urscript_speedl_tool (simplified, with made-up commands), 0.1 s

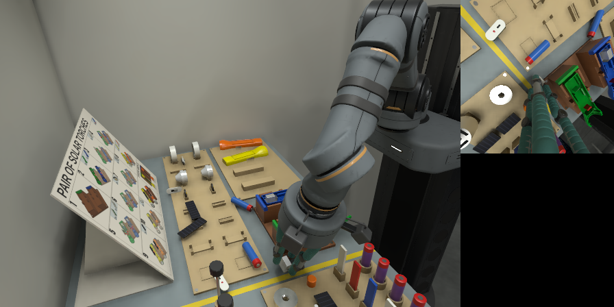R 91 495 439, -15 95 27, -39 -31 87, 27. Base. Camera 1324, -3 48 88, 100 6 0

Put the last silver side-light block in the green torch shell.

speedl(in_tool([0.000, 0.000, 0.000, 0.00, 0.00, 0.00]), a=5)
rq_move(201)
set_base([0.000, 0.000, 0.00])
